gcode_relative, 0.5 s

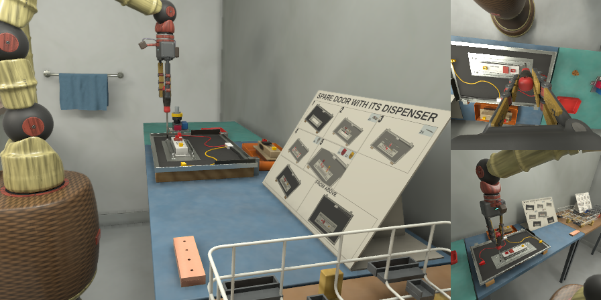R 426 240 192, 0 0 -100, -22 98 0, 30. Camera 431 -1037 301, 17 95 -25, 99 -17 2

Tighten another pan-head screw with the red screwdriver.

G91 G1 X-0.5 Y-1.1 Z0.1 A-0.2 B-0.2 C61.2 S0.0
